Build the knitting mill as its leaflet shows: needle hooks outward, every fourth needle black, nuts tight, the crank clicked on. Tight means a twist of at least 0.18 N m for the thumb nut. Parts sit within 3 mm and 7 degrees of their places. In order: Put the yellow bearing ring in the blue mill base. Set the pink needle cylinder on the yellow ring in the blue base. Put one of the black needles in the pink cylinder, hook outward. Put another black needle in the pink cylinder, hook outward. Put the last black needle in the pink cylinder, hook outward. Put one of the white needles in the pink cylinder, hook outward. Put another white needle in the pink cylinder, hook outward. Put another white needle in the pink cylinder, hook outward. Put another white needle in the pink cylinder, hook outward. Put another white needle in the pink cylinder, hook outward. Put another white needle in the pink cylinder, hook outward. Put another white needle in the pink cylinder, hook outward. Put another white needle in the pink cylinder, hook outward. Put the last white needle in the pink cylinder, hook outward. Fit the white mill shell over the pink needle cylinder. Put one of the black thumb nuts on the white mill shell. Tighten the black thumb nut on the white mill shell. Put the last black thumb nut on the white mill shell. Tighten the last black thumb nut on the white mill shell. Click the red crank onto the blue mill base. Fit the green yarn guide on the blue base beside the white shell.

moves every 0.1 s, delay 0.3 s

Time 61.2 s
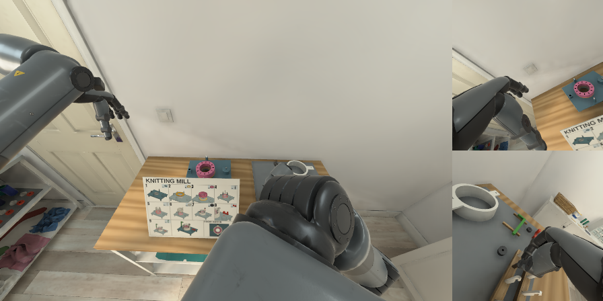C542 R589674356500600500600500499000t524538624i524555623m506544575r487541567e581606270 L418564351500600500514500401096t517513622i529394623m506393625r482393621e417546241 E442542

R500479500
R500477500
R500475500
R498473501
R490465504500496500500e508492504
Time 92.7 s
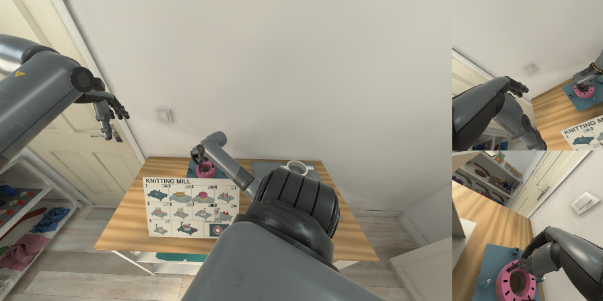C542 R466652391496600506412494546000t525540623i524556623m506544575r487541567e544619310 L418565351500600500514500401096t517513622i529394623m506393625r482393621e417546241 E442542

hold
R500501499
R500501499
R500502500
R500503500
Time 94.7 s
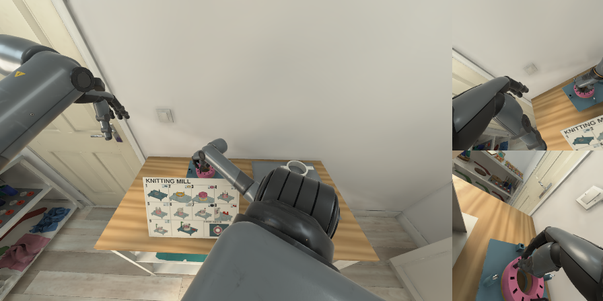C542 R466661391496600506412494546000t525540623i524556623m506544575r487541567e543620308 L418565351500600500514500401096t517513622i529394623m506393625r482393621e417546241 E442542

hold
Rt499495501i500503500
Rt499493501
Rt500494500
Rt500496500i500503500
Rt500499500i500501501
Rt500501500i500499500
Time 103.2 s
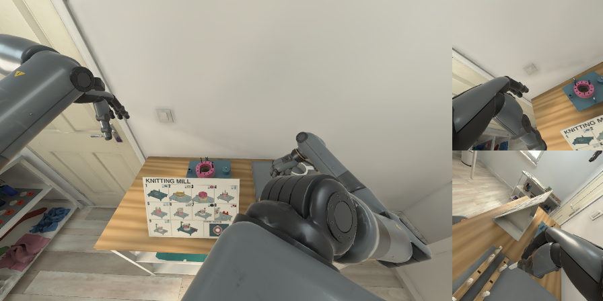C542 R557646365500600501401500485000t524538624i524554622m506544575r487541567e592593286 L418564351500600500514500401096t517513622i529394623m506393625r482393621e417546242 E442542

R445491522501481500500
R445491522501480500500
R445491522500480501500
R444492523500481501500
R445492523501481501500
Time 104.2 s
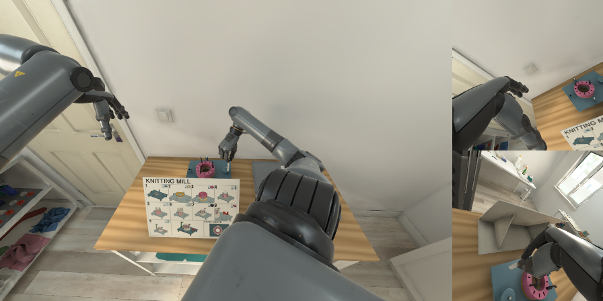C542 R500638388498600499434498425000t524538624i524554622m506544575r487541567e555590336 L418565351500600500514500401096t517513622i529394623m506393625r482393621e417546241 E442542

R479530507501493501500
R492533502
R499526500
R501514499
R500505499
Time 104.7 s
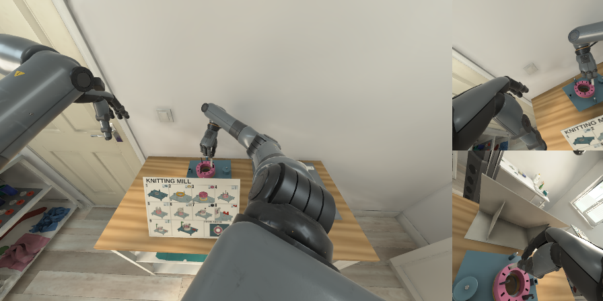C542 R481646396497600498453497412000t524538624i524554622m506544575r487541567e531587344 L418565351500600500514500401096t517513622i529394623m506393625r482393621e418546241 E442542

hold
hold
R500499500
hold
hold
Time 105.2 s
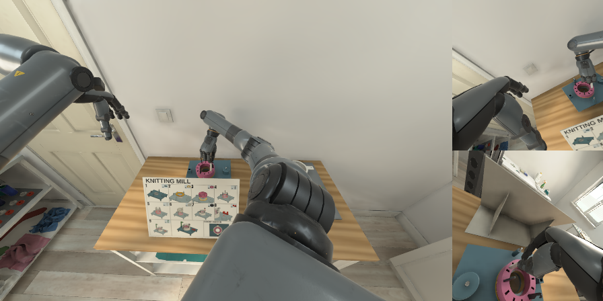C542 R480651396497600499453498412000t524538624i524554622m506544575r487541567e530588344 L418564351500600500514500401096t517513622i529394623m506393625r482393621e417546241 E442542

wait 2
R500500499501500499500
R499500499504500497500
R499500499505500495500
R499500498506500495500
R499501498505499497500
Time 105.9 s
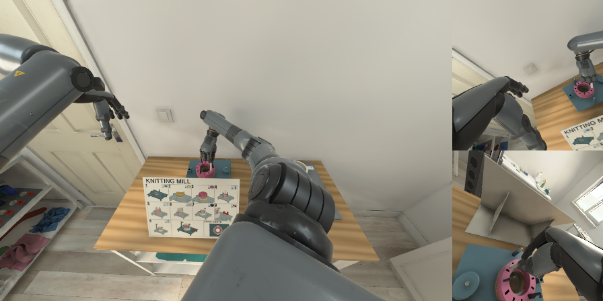C542 R481651396499600502453501412000t524538624i524554622m506544575r487541567e531588344 L418565351500600500514500401096t517513622i529394623m506393625r482393621e417546241 E442542

R499503499
R499503500500500499500
R500503500
hold
R500501499
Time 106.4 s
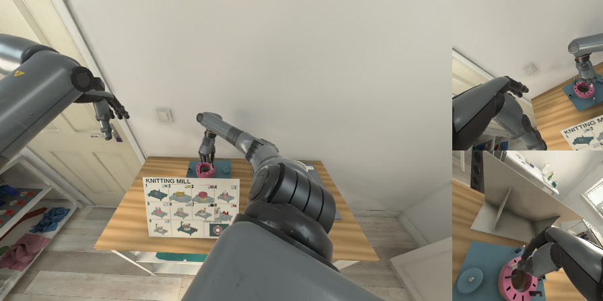C542 R480652396504600508454509412000t524538624i524554622m506544575r487541567e533589343 L418564351500600500514500401096t517513622i529394623m506393625r482393621e417546241 E442542

R500501499
R500501500
R500503500
R500505500
R500505500
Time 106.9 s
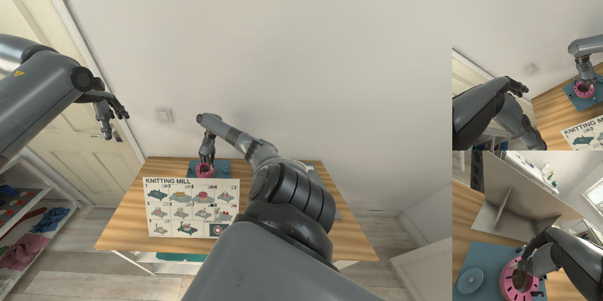C542 R480653396504600508454509412000t524538624i524554622m506544575r487541567e532589343 L418564351500600500514500401096t517513622i529394623m506393625r482393621e417546241 E442542

R500505500
R500505499
R500505499
R500506500
R500506500
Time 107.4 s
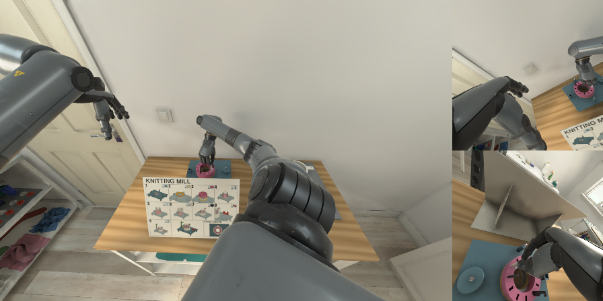C542 R480656396504600508454509412000t524538624i524554622m506544575r487541567e531590343 L418564351500600500514500401096t517513622i529394623m506393625r482393621e417546241 E442542

R500505500
R500505500
R500506499
R500506499
R500505500
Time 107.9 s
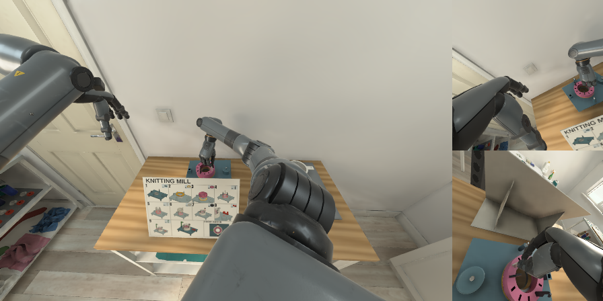C542 R480659396504600508454509412000t524538624i524554622m506544575r487541567e530591343 L418564351500600500514500401096t517513622i529394623m506393625r482393621e417546241 E442542

R500503500
hold
R500500500
hold
R500500500
hold
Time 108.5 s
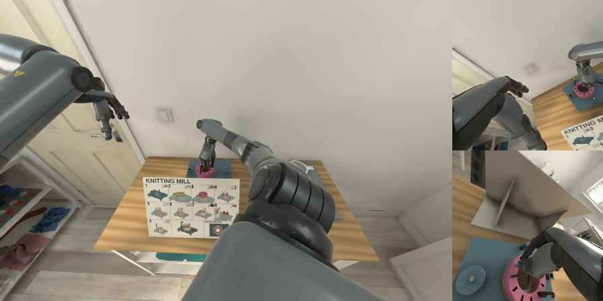C542 R480661396504600508454509412000t524538624i524554622m506544575r487541567e529591342 L418564351500600500514500401096t517513622i529394623m506393625r482393621e417546241 E442542

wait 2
Rt500493501i500503500
hold
Rt501494500
Ri501505502
Rt500501500i500501501
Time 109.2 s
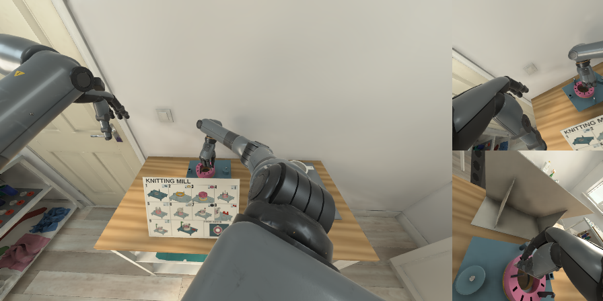C542 R480661396504600508454509412000t524534624i524556622m506544575r487541567e529591342 L418564351500600500514500401096t517513622i529394623m506393625r482393621e417546241 E442542

Rt500502500i500499500
Ri500498500
Rt500502500
hold
hold
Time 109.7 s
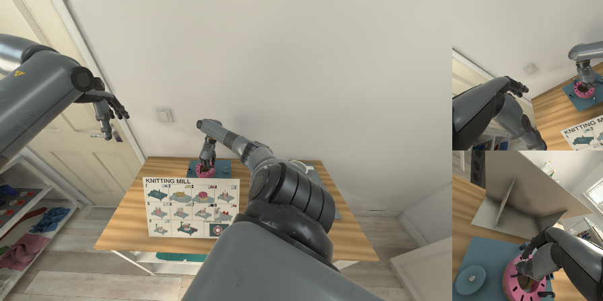C542 R480661396504600508454509412001t525533624i524558623m506544575r487541567e529591342 L418564351500600500514500401096t517513622i529394623m506393625r482393621e417546241 E442542

Ri500500501
hold
Ri500501501
hold
hold
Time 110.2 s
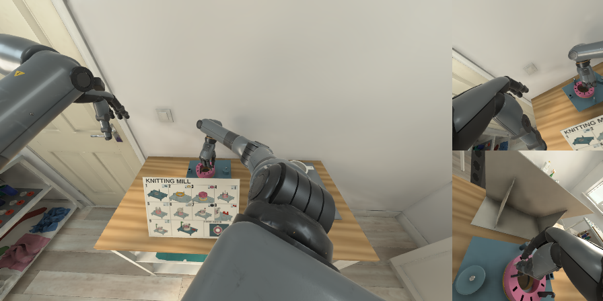C542 R480661396504600508454509412000t525535624i524558624m506544575r487541567e529591342 L418564351500600500514500401096t517513622i529394623m506393625r482393621e417546241 E442542

R500495500
R500489500
R501484500
R501482499
R506484497500502501500
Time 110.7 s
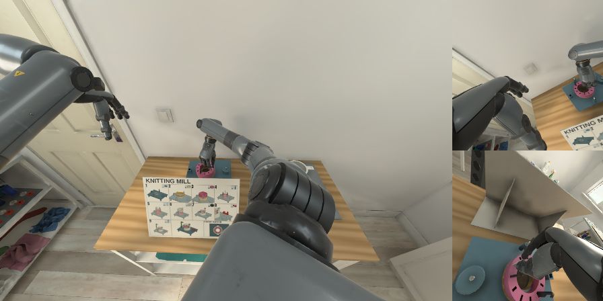C542 R480659396504600508454509412000t525535624i525559625m506544575r487541567e530591342 L418565351500600500514500401096t517513622i529394623m506393625r482393621e417546241 E442542

R513487494500504501500
R528496489499509500500
R543503485498514500500
R552507481498516501500
R555507479499517502500
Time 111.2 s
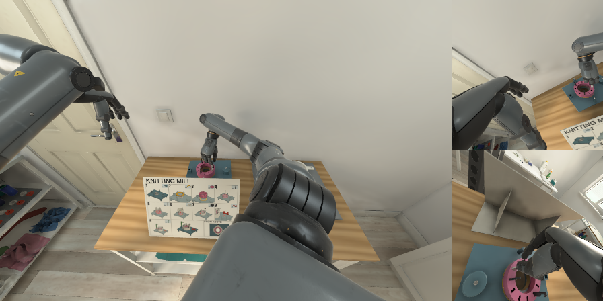C542 R487652393504600507448509415000t525535624i525559625m506544575r487541567e542590341 L418565351500600500514500401096t517513622i529394623m506393625r482393621e418546241 E442542

R556508479499517501500
R555509479499517501500
R555509479498517501500
R555509479498518501500
R555509479499518501500
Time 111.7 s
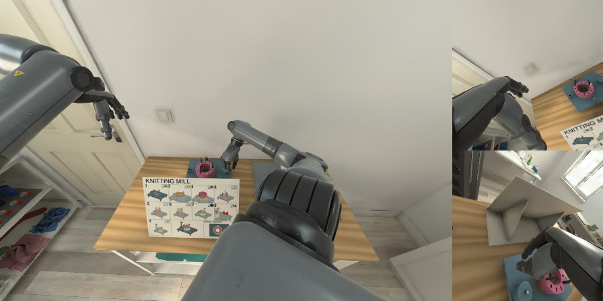C542 R518656382504600504422505438000t525535624i525559625m506544575r487541567e572591324 L418564351500600500514500401096t517513622i529394623m506393625r482393621e417546241 E442542

R556509479499517501500
R556508479499517501500
R555508479499517501500e520494460
R554509478499517501500e517493462
R555509479499517501500
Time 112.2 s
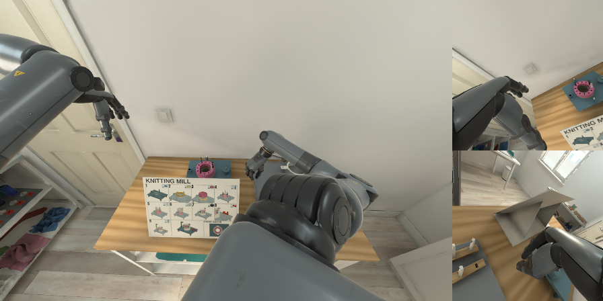C542 R545660372502600501407502464000t525535624i525559625m506544575r487541567e589590302 L418564351500600500514500401096t517513622i529394623m506393625r482393621e417546241 E442542

R554508479500517501500
R551508480500516501500
R540510484500512501500
R525512490500508500500
R512509496
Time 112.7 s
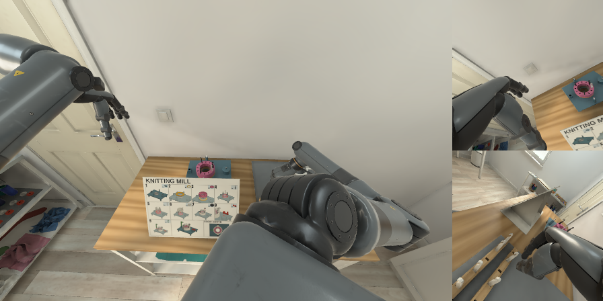C542 R575665360500600500400500495000t525535624i525559625m506544575r487541567e595588283 L418564351500600500514500401096t517513622i529394623m506393625r482393621e417546241 E442542

R503504499
R499501500500500500500
hold
Rt499496500i500503500
hold
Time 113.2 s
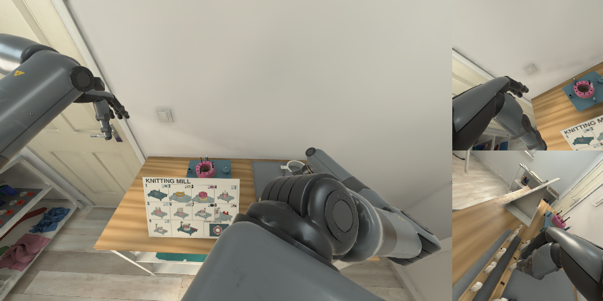C542 R582668358500600500400500503000t525535624i525559625m506544575r487541567e595589280 L418564351500600500514500401096t517513622i529394623m506393625r482393621e417546241 E442542

Rt500497500
Ri500502500
hold
hold
hold
hold
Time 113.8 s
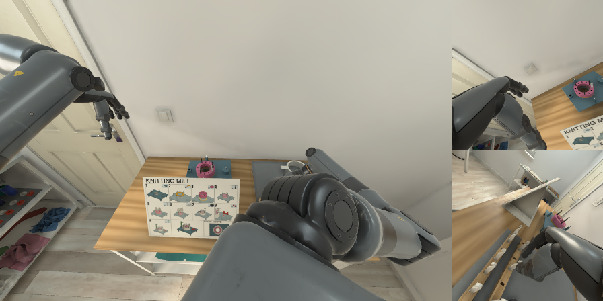C542 R582668358500600500400500503006t525531624i525562625m506544575r487541567e595589280 L418564351500600500514500401096t517513622i529394623m506393625r482393621e417546241 E442542

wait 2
R499504500499501500500
R498509500
R499512501500501499500
R500511501
R500506500
hold
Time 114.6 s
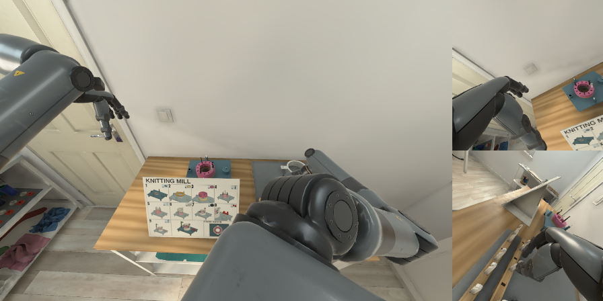C542 R581672358500600500400500504006t525531624i525562625m506544575r487541567e594590281 L418564351500600500514500401096t517513622i529394623m506393625r482393621e417546241 E442542

hold
Rt500506500i500497500
Ri500494499
Rt500507499i500494498
Ri500494498
Ri500494498
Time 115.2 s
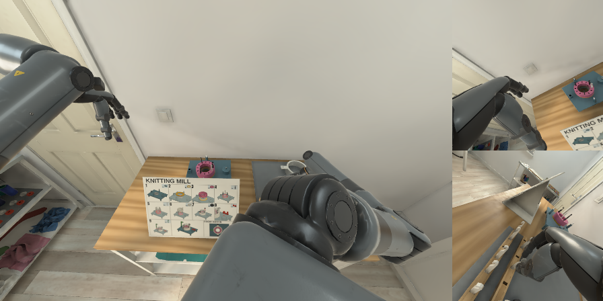C542 R581673358500600500400500504001t525535624i525560625m506544575r487541567e594591281 L418564351500600500514500401096t517513622i529394623m506393625r482393621e417546241 E442542

Rt500503499
Rt500505499i500494498
Rt500507499
Rt500508498
Rt500509498i499494498
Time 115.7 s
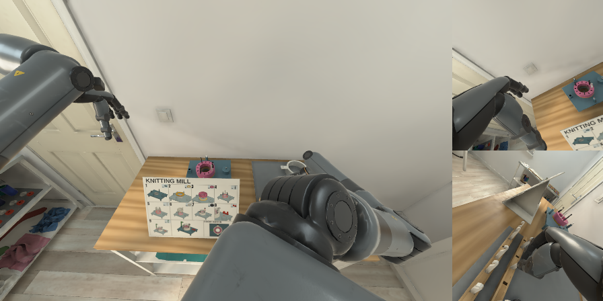C542 R581673358500600500400500504000t525537624i524555623m506544575r487541567e593591281 L418564351500600500514500401096t517513622i529394623m506393625r482393621e417546241 E442542

Rt501509497
hold
hold
R500496500
R500492500
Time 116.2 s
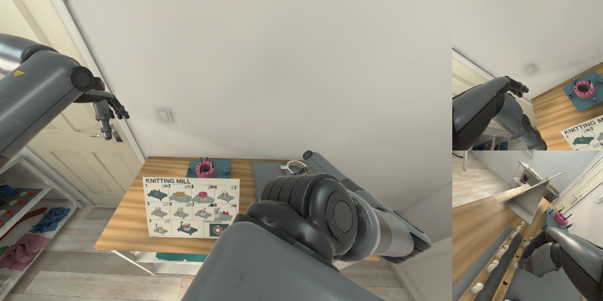C542 R581673358500600500400500504000t524539624i524555623m506544575r487541567e593591281 L418564351500600500514500401096t517513622i529394623m506393625r482393621e417546241 E442542

R500487499
R500482499
R500479500e503496495
R498478501e500501495
R493480504500499501500e499502500
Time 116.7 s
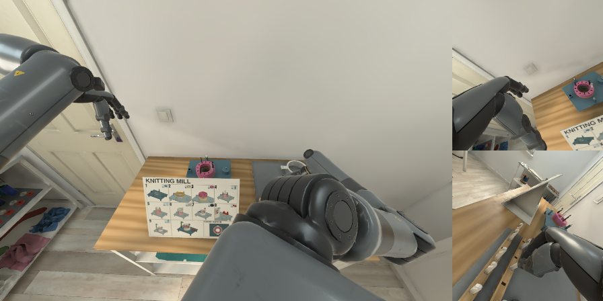C542 R581669358501600500400501504000t524540624i524556624m506544575r487541567e595589279 L418564351500600500514500401096t517513622i529394623m506393625r482393621e417546241 E442542

R485483509500497500500e495508505
R470486518499495500500e492512515
R456487527500492500500e491510527
R450487531500491499500
R449487532500491499500
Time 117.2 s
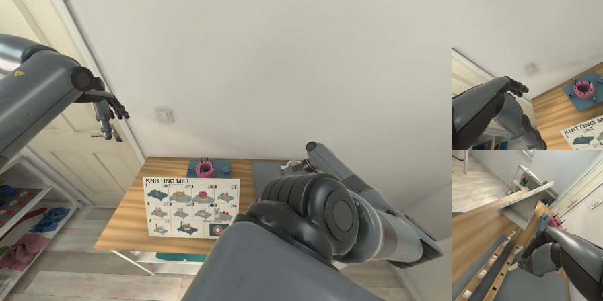C542 R574658362500600500400500500000t524540624i524556624m506544575r487541567e593592281 L418564351500600500514500401096t517513622i529394623m506393625r482393621e417546241 E442542

R448486530500491500500
R447486528501491500500
R445486525501491500500
R444486522501491500500
R443486519500490500500
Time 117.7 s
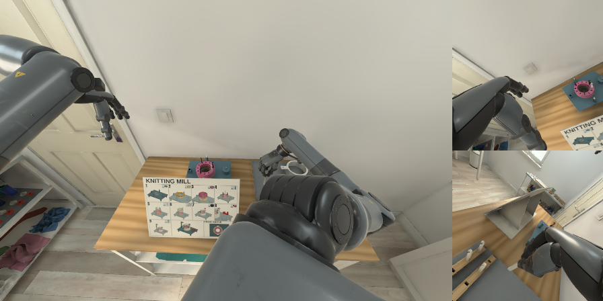C542 R549652377501600500401501484000t524540624i524556624m506544575r487541567e587594301 L418565351500600500514500401096t517513622i529394623m506393625r482393621e417546241 E442542

R443486516500490500500
R442486513501491500500
R441486510501491500500
R441486508501491500500
R441486506501491500500
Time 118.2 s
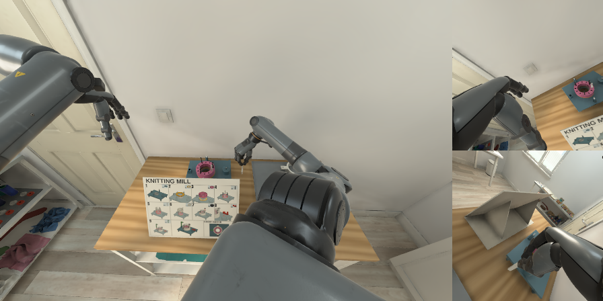C542 R519644388502600500406502467000t524540624i524556624m506544575r487541567e573594321 L418565351500600500514500401096t517513622i529394623m506393625r482393621e417546241 E442542

R441488505501491500500
R444493505501492501500
R459511504500494501500
R477529502500496500500
R491533500
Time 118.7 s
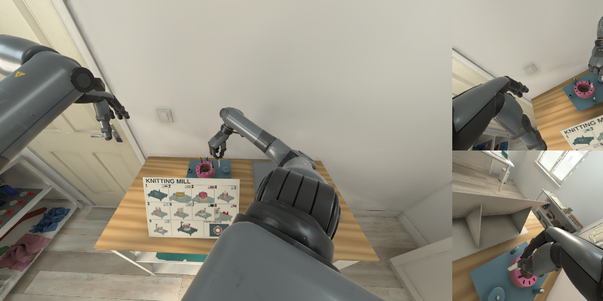C542 R486638392503600502413503451000t524540624i524556624m506544575r487541567e553592336 L418565351500600500514500401096t517513622i529394623m506393625r482393621e417546241 E442542

R498527500
R501515499
hold
R501500499
hold
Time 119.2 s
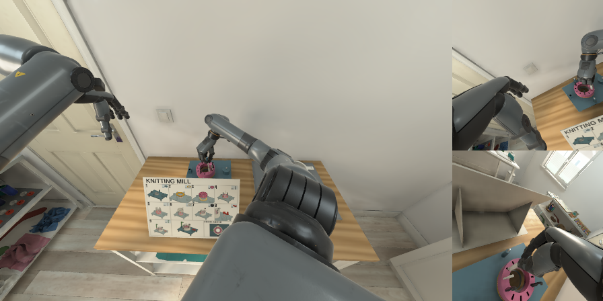C542 R477651393503600502415503447000t524540624i524556624m506544575r487541567e545596336 L418565351500600500514500401096t517513622i529394623m506393625r482393621e417546241 E442542

hold
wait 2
R499500499
R498500498500501501500
R497500498
R499501499500500501500
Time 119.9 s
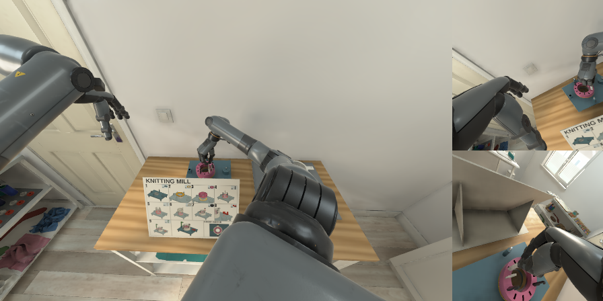C542 R477651393502600502415503447000t524540624i524556624m506544575r487541567e546596336 L418565351500600500514500401096t517513622i529394623m506393625r482393621e417546241 E442542

R500502500
R500502500
hold
R500501499
R500502499
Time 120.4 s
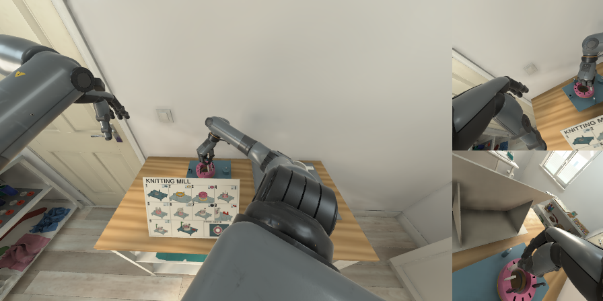C542 R477652392501600502415502448000t524540624i524556624m506544575r487541567e546597336 L418565351500600500514500401096t517513622i529394623m506393625r482393621e417546241 E442542

R500502500
R500502500
R500504500
R500506500
R500506499
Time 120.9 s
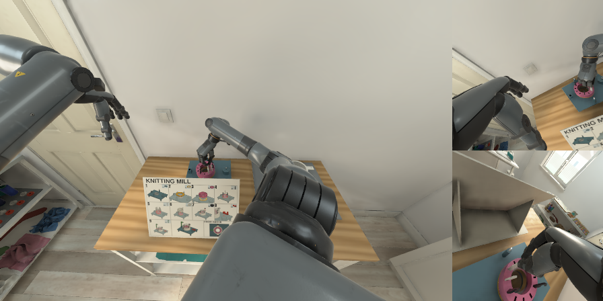C542 R477653392501600502415502447000t524540624i524556624m506544575r487541567e545597336 L418565351500600500514500401096t517513622i529394623m506393625r482393621e417546241 E442542

R500505499
R500505499
R500505500
R500506500
R500506500
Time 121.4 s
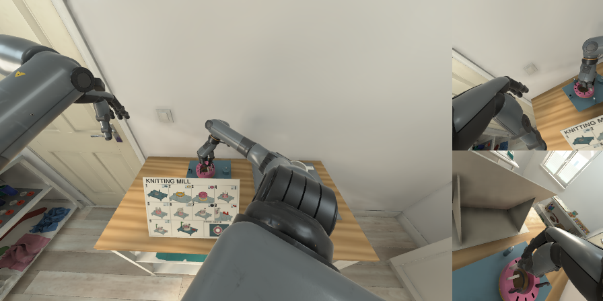C542 R477656392501600502415502448000t524540624i524556624m506544575r487541567e545598335 L418565351500600500514500401096t517513622i529394623m506393625r482393621e417546241 E442542

R500505500
R500505500
R500505500
R500505500
R500503499
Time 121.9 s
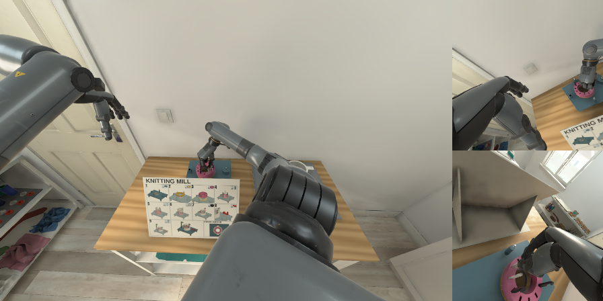C542 R477659392501600502415502448000t524540624i524556624m506544575r487541567e544598335 L418565351500600500514500401096t517513622i529394623m506393625r482393621e417546241 E442542

R500501499
hold
hold
Rt500496500i500503500
R500500500t501496500
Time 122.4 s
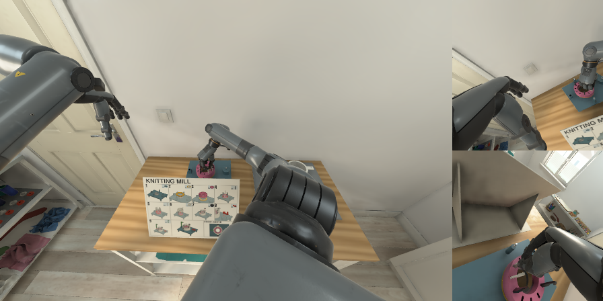C542 R477661392501600502415502448000t524540624i524556624m506544575r487541567e543599335 L418565351500600500514500401096t517513622i529394623m506393625r482393621e417546241 E442542

hold
Rt500498500i500503500
hold
Ri500500501
Ri500498500
hold
Ri500500501
Ri500500501
hold
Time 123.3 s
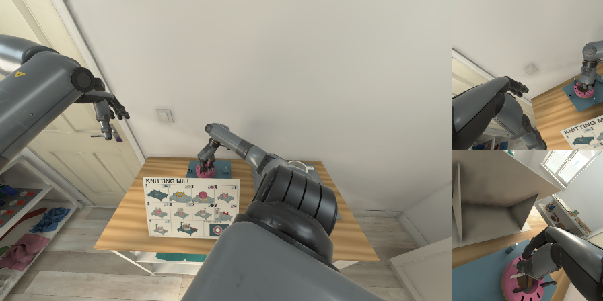C542 R477661392501600502415502448000t525535624i525559624m506544575r487541567e543599335 L418565351500600500514500401096t517513622i529394623m506393625r482393621e417546241 E442542

Ri500500499
R500499500i500501500
R500494500i500501500
R500487500
R500483500
R501481499
R509482495500501500500
R519485491500503500500
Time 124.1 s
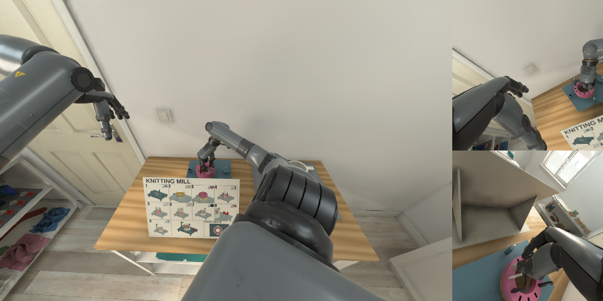C542 R477656392501600502415502448000t525535624i525559624m506544575r487541567e545598335 L418565351500600500514500401096t517513622i529394623m506393625r482393621e417546241 E442542

R535488485500506500500e542496484
R549491478499508500500
R556492474499509501500
R558492473499509501500
R558495473499509500500
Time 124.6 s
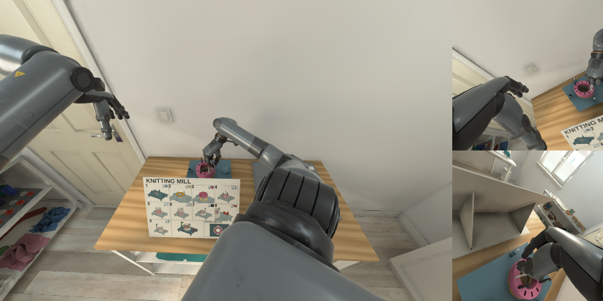C542 R491649386501600502411502455000t525535624i525559624m506544575r487541567e563596328 L418565351500600500514500401096t517513622i529394623m506393625r482393621e418546241 E442542

R557498474499509500500
R557501474499509500500
R558505474499509500500
R558509474499509500500
R557513474499509500500
